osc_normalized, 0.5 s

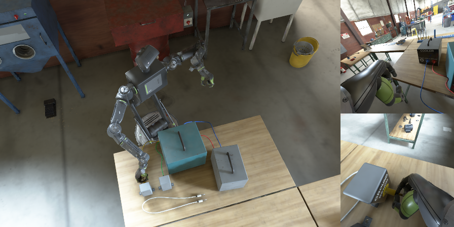R 587 -500 47, 56 7 -82, -40 -85 -34, 0, tips 18 37 105, 19 55 109, 6 45 64, -10 42 56, -22 42 51. L 401 298 337, 34 -24 -91, -91 -32 -26, 15, tips 17 -26 107, 17 -68 108, 6 -43 75, -10 -40 67, -21 -39 59. Base. Camera 1228 -629 2040, -42 28 -86, 64 77 -6

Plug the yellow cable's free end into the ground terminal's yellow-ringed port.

[-0.002, 0.002, 0.002, 0.000, 0.000, 0.000, 0.68, -0.010, -0.104, 0.026, -0.018, 0.125, 0.030, 0.003, -0.006, 0.046, -0.005, -0.007, 0.056, 0.002, -0.012, 0.032, -0.005, 0.005, 0.000, 0.000, 0.000, 0.000, 0.69, 0.000, 0.000, 0.000, 0.000, 0.000, 0.000, 0.000, 0.000, 0.000, 0.000, 0.000, 0.000, 0.000, 0.000, 0.000, 0.000, 0.000, 0.000]
